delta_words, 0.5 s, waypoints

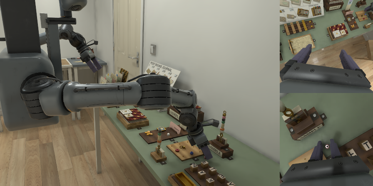R 307 555 847, 48 88 3, 6 0 -100, 27. L -259 293 1358, 58 81 -9, -9 -5 -99, 94. Base. Camera 572, 1 31 95, 100 -2 0

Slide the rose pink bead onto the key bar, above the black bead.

R down 3 tipaway 0 close 16 L right 0 B500500500
